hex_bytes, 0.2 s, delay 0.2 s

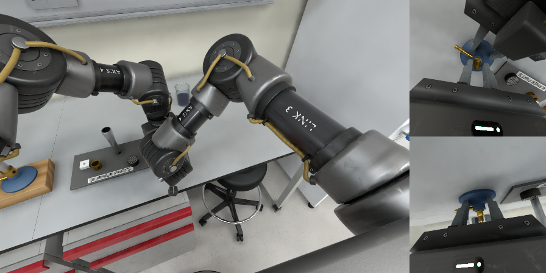R -131 550 402, -26 70 66, -93 0 -36, 40. L -141 515 432, 0 100 1, -79 1 -61, 24. Camera 576, 0 73 68, 100 0 0

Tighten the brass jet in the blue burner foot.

800800800800800800A1F7FF7FD7FB7F7808747C94
